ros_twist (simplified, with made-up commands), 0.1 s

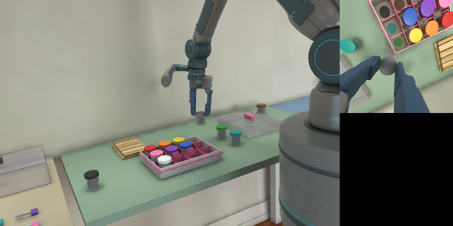R 589 61 136, 10 8 -99, 73 68 12, 39. Base. Camera -383 721 482, 84 -47 -28, -51 -85 -10

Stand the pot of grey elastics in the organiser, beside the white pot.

twist: {linear: {x: -0.152, y: 0.222, z: 0.004}, angular: {x: -0.01, y: 0.00, z: -0.03}}
gripper: {position: 0.033}
cmd_vel: {linear: {x: 0.000, y: 0.000}, angular: {z: 0.00}}
